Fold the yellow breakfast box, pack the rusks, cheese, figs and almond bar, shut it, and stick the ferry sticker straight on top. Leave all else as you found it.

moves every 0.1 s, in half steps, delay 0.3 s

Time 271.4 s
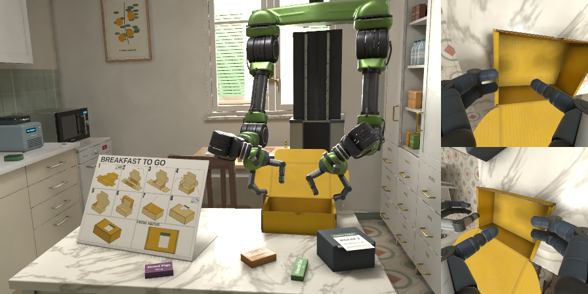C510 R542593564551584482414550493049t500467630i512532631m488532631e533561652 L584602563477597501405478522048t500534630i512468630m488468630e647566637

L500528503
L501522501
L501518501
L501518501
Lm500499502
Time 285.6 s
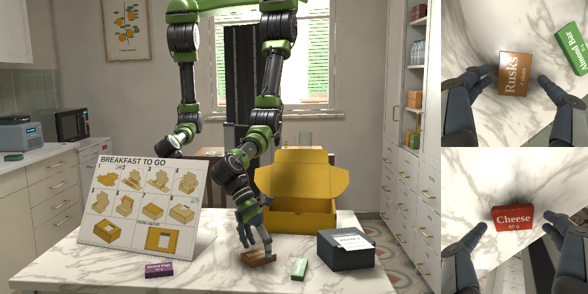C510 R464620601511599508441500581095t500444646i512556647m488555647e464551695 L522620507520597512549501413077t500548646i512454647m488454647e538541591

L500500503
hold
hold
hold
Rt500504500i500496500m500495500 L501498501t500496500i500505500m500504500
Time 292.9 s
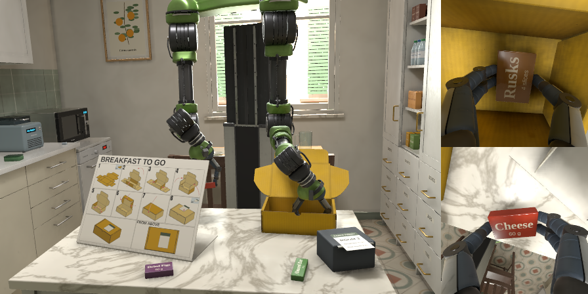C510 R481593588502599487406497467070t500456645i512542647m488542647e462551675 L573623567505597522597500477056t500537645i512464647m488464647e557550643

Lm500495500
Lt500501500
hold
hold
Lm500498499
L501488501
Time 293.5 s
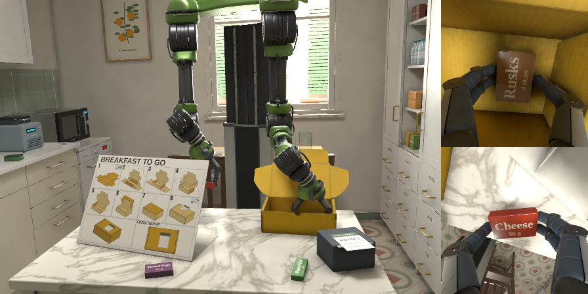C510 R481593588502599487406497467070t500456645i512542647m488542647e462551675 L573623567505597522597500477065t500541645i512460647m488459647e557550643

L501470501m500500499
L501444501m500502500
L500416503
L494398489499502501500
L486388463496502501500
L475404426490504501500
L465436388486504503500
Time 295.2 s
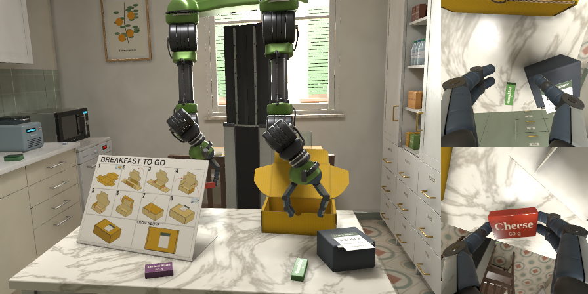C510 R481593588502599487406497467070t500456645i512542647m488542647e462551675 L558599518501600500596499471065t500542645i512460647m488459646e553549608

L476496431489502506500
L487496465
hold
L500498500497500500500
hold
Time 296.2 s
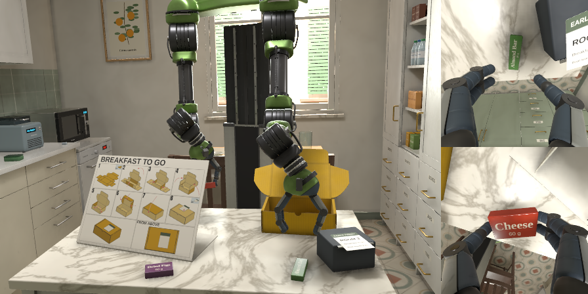C510 R481593588502599487406497467070t500456645i512542647m488542647e462551675 L549598490495599487595500467065t500542645i512460647m488459646e549542588

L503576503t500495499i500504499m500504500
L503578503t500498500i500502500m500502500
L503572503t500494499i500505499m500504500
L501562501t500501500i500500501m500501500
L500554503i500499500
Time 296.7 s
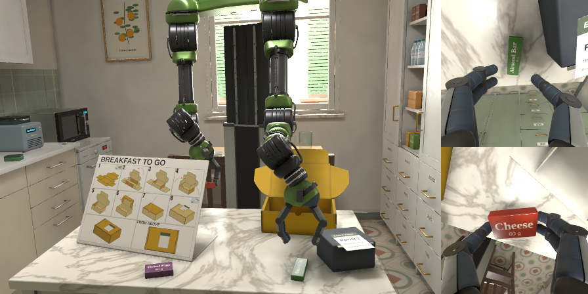C510 R481593588502599487406497467070t500456645i512542647m488542647e462551675 L549607490495599487595500467055t500536645i512465647m488464646e549541588

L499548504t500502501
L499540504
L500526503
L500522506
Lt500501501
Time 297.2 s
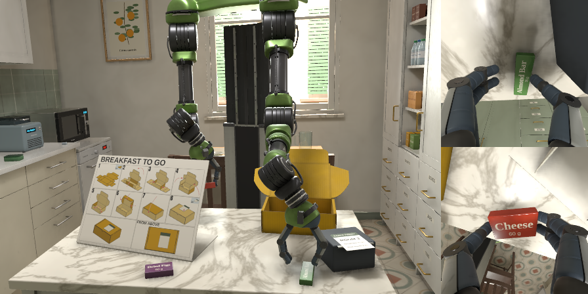C510 R481593588502599487406497467070t500456645i512542647m488542647e462551675 L549621490495599487595500467051t500535645i512466647m488466646e549540584

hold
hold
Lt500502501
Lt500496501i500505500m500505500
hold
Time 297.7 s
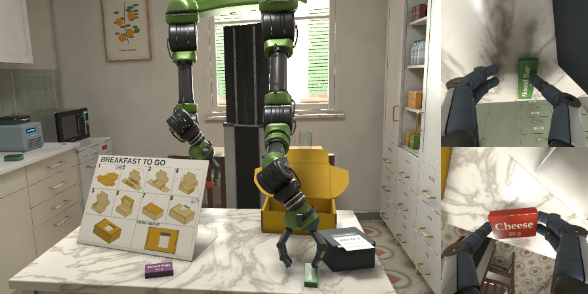C510 R481593588502599487406497467070t500456645i512542647m488542647e462550675 L549622489498599485595498468051t500534645i512466646m488466646e548539583

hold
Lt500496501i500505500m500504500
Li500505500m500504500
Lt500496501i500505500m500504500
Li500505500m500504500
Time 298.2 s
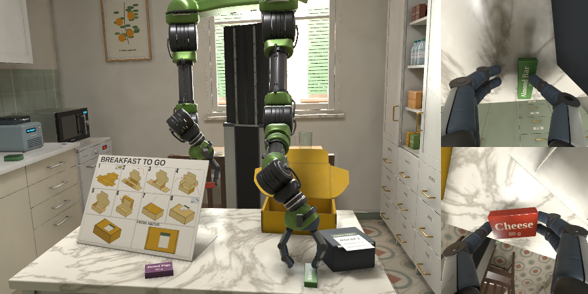C510 R481593588502599487406497467070t500456645i512542647m488542647e462550675 L550622489498599485595497468045t500533645i512470647m488471646e548539583

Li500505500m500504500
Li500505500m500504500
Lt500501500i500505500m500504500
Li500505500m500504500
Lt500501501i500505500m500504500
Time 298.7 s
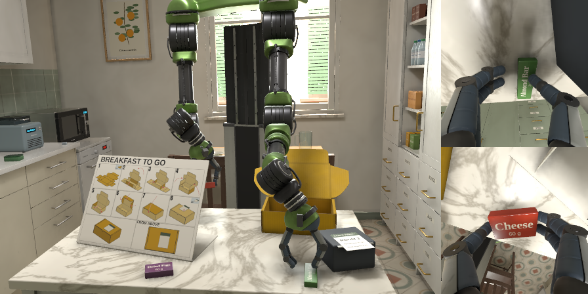C510 R481593588502599487406497467070t500456645i512542647m488542647e462550675 L550622489498599485595497468038t500532645i512478646m488477646e548539583

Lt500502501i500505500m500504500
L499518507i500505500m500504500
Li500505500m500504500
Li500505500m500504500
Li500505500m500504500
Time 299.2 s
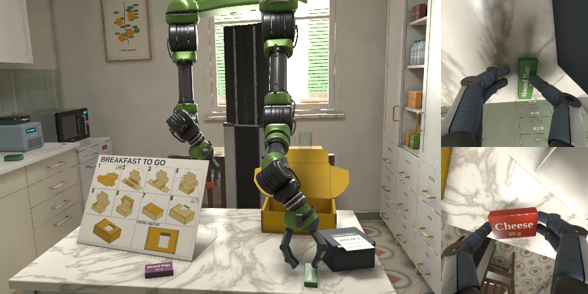C510 R481593588502599487406497467070t500456645i512542647m488542647e462551675 L549622489498599486595497468033t500534644i512485647m488482646e548539583

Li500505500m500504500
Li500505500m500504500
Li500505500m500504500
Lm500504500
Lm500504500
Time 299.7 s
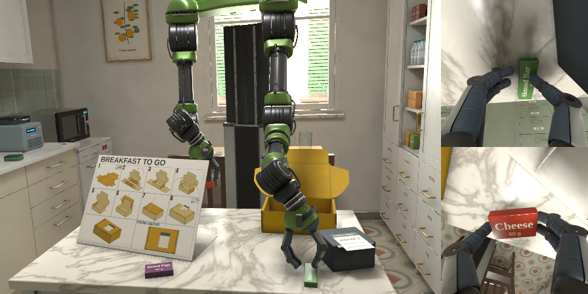C510 R481593588502599487406497467070t500456645i512542647m488542647e462551675 L549622489498599486595497468027t500534644i512492647m488488646e548539583

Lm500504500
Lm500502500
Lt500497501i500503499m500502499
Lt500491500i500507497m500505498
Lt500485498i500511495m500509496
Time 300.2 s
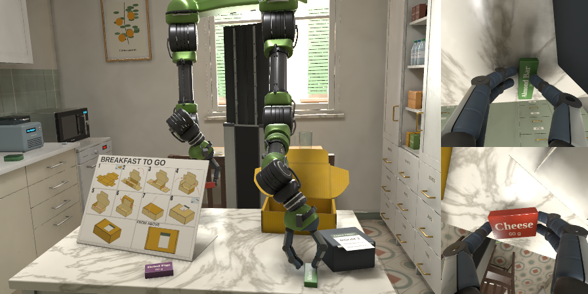C510 R481593588502599487406497467070t500456645i512542647m488542647e462550675 L549622489498599486595497468022t500534644i512496647m488493646e548539583

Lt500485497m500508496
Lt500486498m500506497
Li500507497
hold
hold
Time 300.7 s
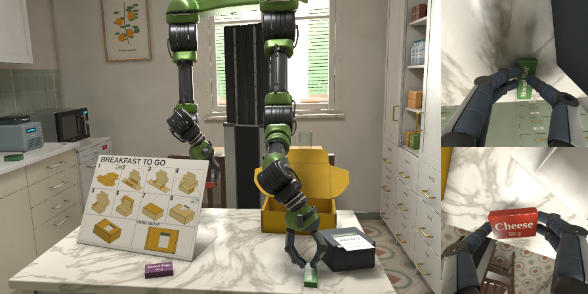C510 R481593588502599487406497467070t500456645i512542647m488542647e462551675 L550622489498599486595498468007t500526642i512502644m488502643e548539583

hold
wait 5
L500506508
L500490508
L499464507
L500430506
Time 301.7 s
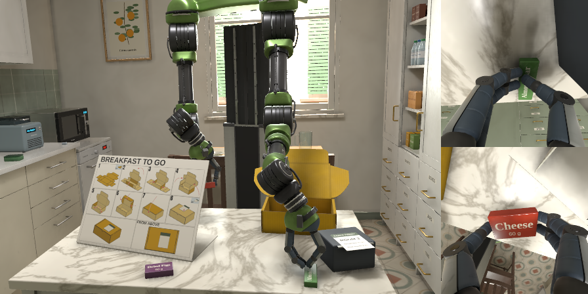C510 R481593588502599487406497467070t500456645i512542647m488542647e462551675 L549622489497599486595499468000t500520642i512504644m488503642e549539583

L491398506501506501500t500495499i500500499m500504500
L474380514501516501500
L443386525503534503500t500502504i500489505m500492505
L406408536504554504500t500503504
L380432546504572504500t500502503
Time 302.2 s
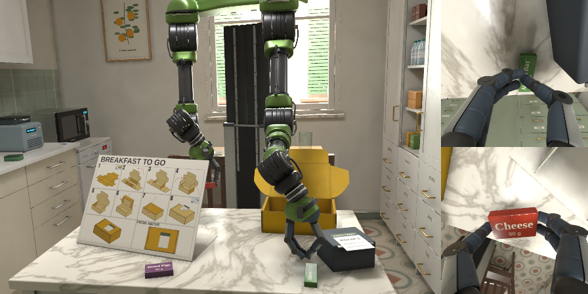C510 R481593588502599487406497467070t500456645i512542647m488542647e462551675 L549614490495599487594500467000t500518642i512507642m488504642e549541587

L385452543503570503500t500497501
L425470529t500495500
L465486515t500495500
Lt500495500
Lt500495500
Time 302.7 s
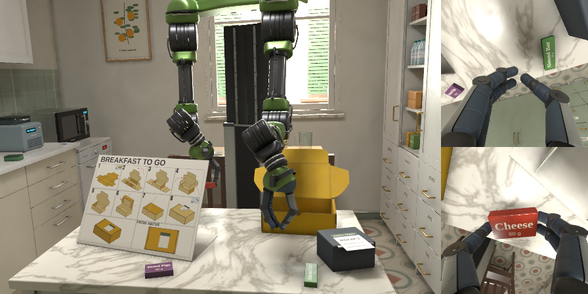C510 R481593588502599487406497467070t500456645i512542647m488542647e462551675 L531596496490599492576503436004t500518645i512497647m488497647e547544595

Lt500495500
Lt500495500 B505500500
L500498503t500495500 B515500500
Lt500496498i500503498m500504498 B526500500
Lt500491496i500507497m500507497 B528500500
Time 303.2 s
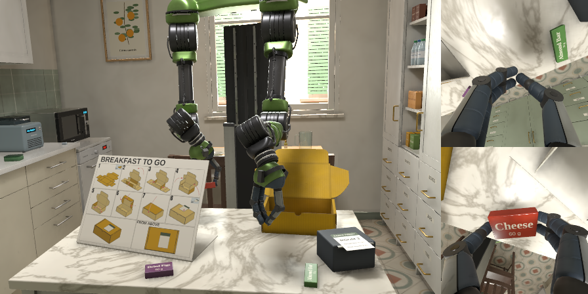C510 R481593588502599487406497467070t500456645i512542647m488542647e462551675 L527594498488599493570503429000t500510646i512497647m488496647e547545597

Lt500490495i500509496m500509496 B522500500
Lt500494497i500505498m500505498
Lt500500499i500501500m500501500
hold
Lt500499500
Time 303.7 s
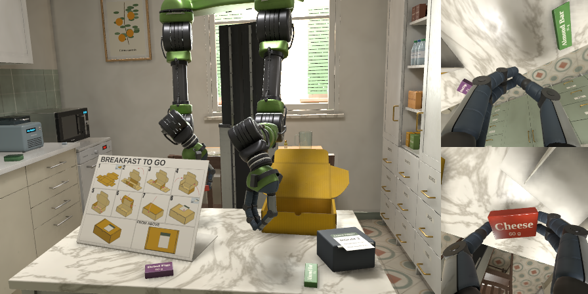C510 R475594577502599487406498467070t500456645i512542647m488542647e456551665 L521595488489599493570503429000t500505644i512498646m488498646e541545587

Li500501499m500501499
hold
hold
hold
hold
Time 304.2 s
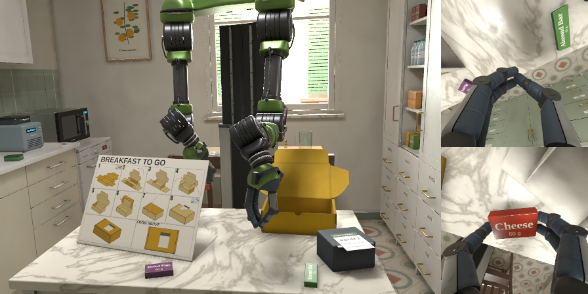C510 R476593580501599486406497467070t500456645i512542647m488542647e456551666 L522593490488599493570503429000t500507645i512498646m488498646e541545588

hold
hold
hold
hold
L518508496501490499500t500500499i500500499m500500499
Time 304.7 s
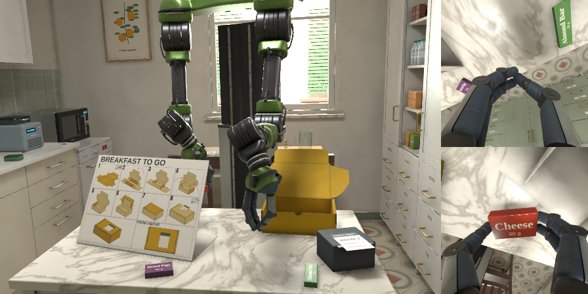C510 R475593578502599487406497467070t500456645i512542647m488542647e456551665 L521594488488599493570503429000t500507645i512497646m488497646e541545587

L541516493503480497500t500508501i500491501m500491501
R501498504 L572526488503466494500t500520501i500480501m500480501
L595534482504454493500t500526501i500476501m500476501
R501498504 L612540479504446493500i500477500m500477500
L616544478506444492500
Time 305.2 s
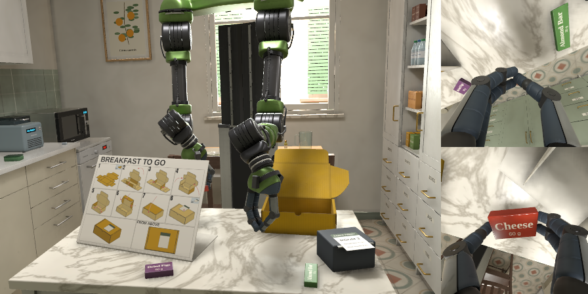C510 R475593578502599487406497467070t500456645i512542647m488542647e456551665 L524595488489599493573503432000t500508645i512496646m488496646e541545587

L601538479504452493500
L578530485504462493500
L548516492501476496500
hold
hold
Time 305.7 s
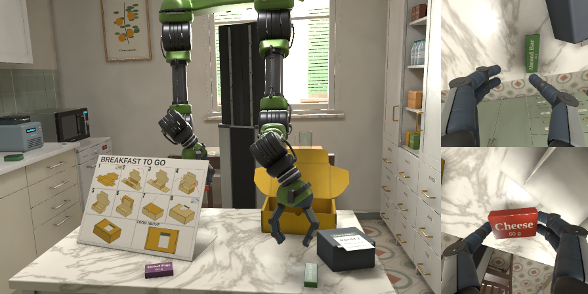C510 R476593578502599487406497467070t500456645i512542647m488542647e456551665 L545603483496600494592502461048t500533646i512468647m488468647e544542578

hold
hold
hold
hold
hold
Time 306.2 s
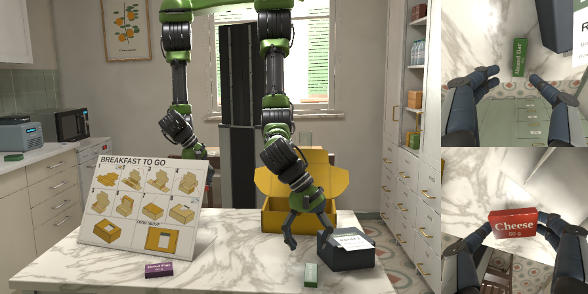C510 R476593578502599487406497467070t500456645i512542647m488542647e456551665 L551606482498600495596500471049t500534646i512467647m488467647e545540575

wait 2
L506518506500498500500
L511540506500494500500
L517558506500492500500
L517564506500492500500
L514560506
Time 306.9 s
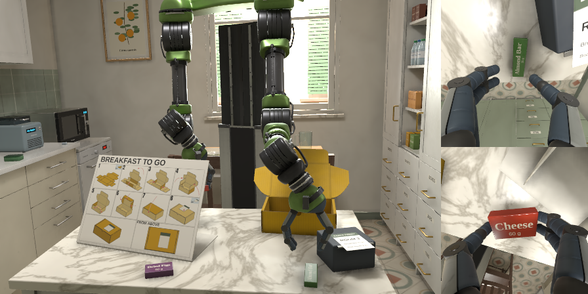C510 R476593578502599487406497467070t500456645i512542647m488542647e456551665 L551606482498600495596500471049t500534646i512467647m488467647e545540575

L508556506
L504548504
L501542504
L500528503
hold
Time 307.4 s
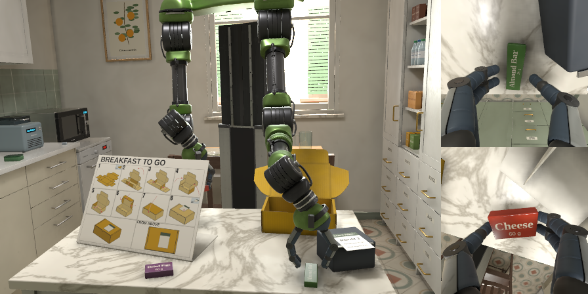C510 R476593578502599487406497467070t500456645i512542647m488542647e456551665 L554619482498600495597500475049t500534646i512467647m488467647e546538572

hold
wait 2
Lt500495500i500505500m500505500
hold
Lt500494500m500505500
Lt500494500i500505500m500505500
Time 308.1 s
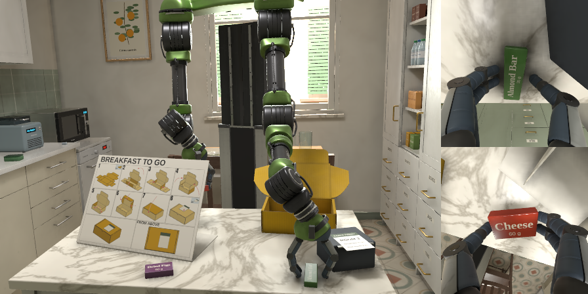C510 R476593578502599487406497467070t500456645i512542647m488542647e456551665 L554625482498600495597500475049t500534646i512467646m488467647e546537570

Lt500494500i500505500m500505500
Lt500494500i500505500m500505500
Lt500494500i500505500m500505500
Lt500494500i500505500m500505500
Lt500498499i500501500m500501500
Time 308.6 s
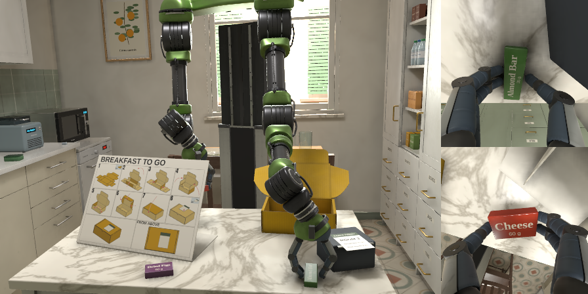C510 R476593578502599487406497467070t500456645i512542647m488542647e456551665 L554625482498600495597500475035t500526646i512474646m488474647e546537570

Lt500493497i500504498m500505498
Lt500487495i500509497m500509497
Lt500484494i500511497m500512496
hold
Li500512497
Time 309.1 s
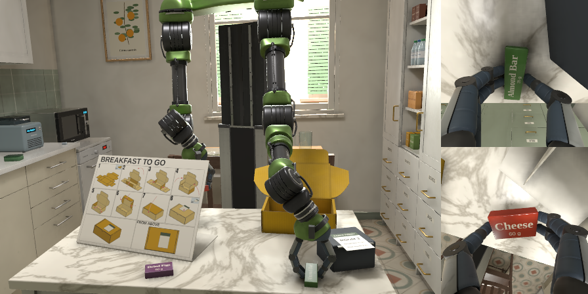C510 R476593578502599487406497467070t500456645i512542647m488542647e456551665 L554625482499600495597500475028t500522645i512477646m488477647e546537570

Lt500486495m500512496
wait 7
L500490503
L500474503
L500454503
L499432504
L493408507500502500500
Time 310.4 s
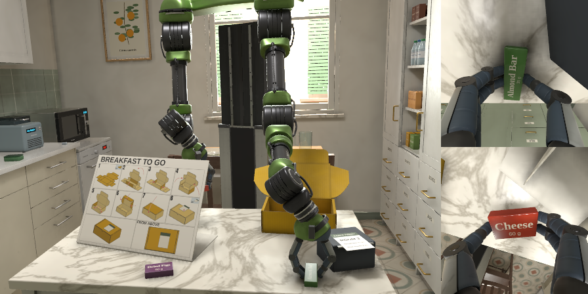C510 R476593578502599487406497467070t500456645i512542647m488542647e456551665 L554625482498600495597500475026t500521645i512477646m488477646e546537570

Rt500516499i500486498m500486498 L480384508500508500500
L450384518501524501500
L411408529503544503500
L378434542504562504500
L360450546504572504500
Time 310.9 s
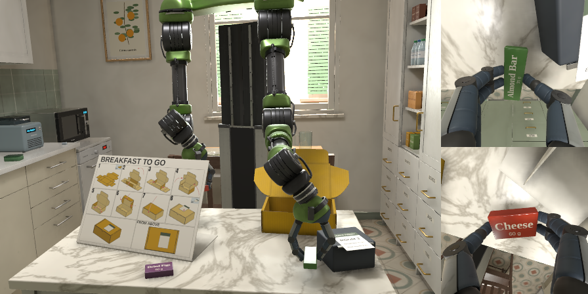C510 R476593578502599487406497467070t500456645i512542647m488542647e456551665 L554610482498600495597500474026t500521645i512477646m488477646e546540575

L353456547503574503500
L351458549500576503500
L354460549499574501500
L358460547497572500500
L375466542496564499500
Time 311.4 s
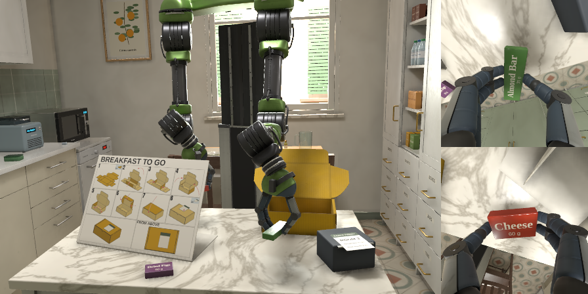C510 R475593578502599487406497467070t500455645i512542646m488542646e456551665 L531596490495600498579503438026t500521645i512477646m488477646e542544585

L401472533496552499500
L435480522497534500500
L465488513499518501500
hold
hold
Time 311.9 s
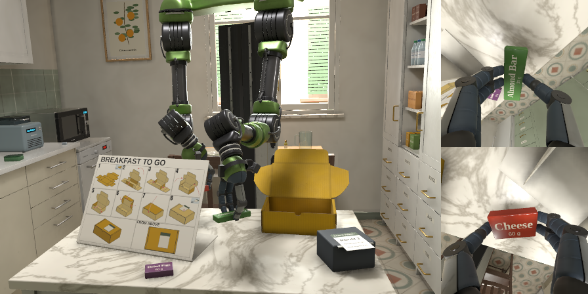C510 R475593578502599487406497467070t500455645i512542646m488542646e456551665 L503588498496600499541501409026t500521645i512477646m488477646e537546592

hold
hold
hold
Lt500487496i500512496
hold
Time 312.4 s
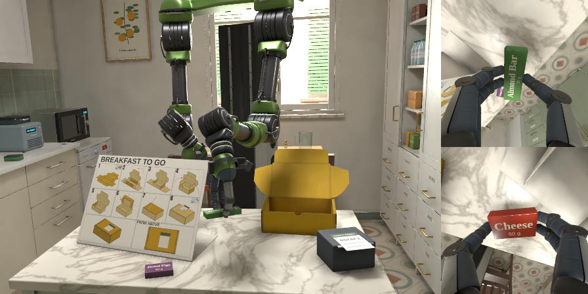C510 R475593578502599487406497467070t500455645i512542646m488542646e456551665 L499587500495600499534500406026t500521645i512477646m488477646e536546592

L501500504
hold
hold
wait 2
B501499505
B501499514
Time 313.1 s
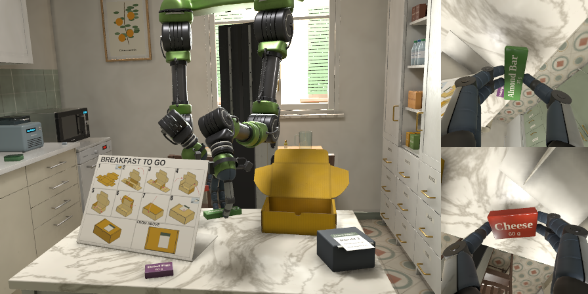C510 R475593578502599487406497467070t500455645i512542646m488542646e456551665 L499587500495600499534500406026t500521645i512477646m488477646e536546593

B502498524
B503496533
L501498501 B505495543
B506495551
B506494559
B506493566
